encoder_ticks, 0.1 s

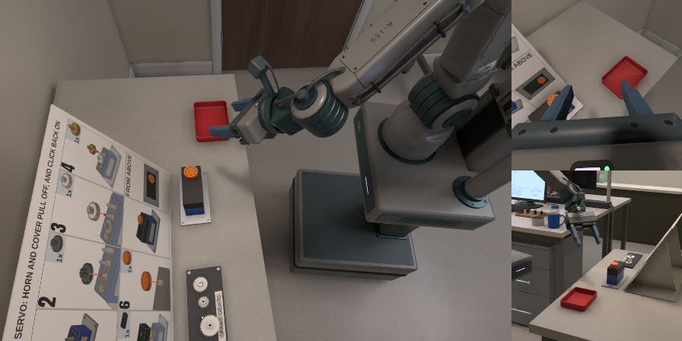R joints -22 12 10 121 -73 46 -65, 547 122 179, 66 -37 -66, -49 -87 -1, 70. Torso joints 424. Camera 512 528 688, -5 -50 -87, -99 -5 9
1801,2186,2165,3428,1216,2566,1311,70,424

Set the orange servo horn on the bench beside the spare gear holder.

1810,2209,2167,3417,1156,2486,1282,70,424
